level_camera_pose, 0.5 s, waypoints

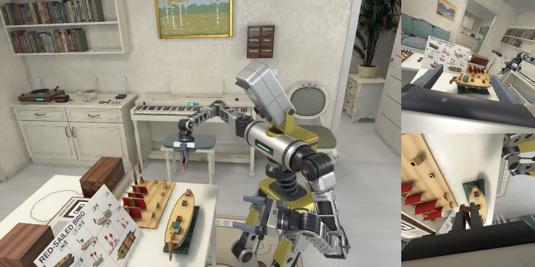R -116 745 1240, -7 91 -40, 99 1 -16, 11. L 110 622 728, -91 7 41, 40 -13 91, 110. Base. Camera 1725, -2 42 91, 100 4 0
R471686560493591460599501484011 L528655432409507541540487591110 B500500500

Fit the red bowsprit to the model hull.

R478696555491582444599500484000 L528656432409507541540487591110
